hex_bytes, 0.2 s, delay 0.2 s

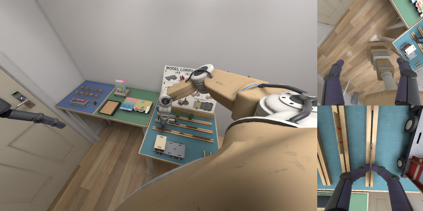R 37 684 389, 0 100 0, -24 0 -97, 0, tips 0 -6 146, 0 8 146. L -343 263 117, 0 100 0, 81 0 59, 126, tips 0 75 146, 0 -74 147. Base. Head -36 48. Camera 1569, 0 75 67, 100 0 0

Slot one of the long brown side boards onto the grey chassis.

8AB8A66B57E88037E6FFF800800800800800800800800800800800800000800800800800800800800800800800800
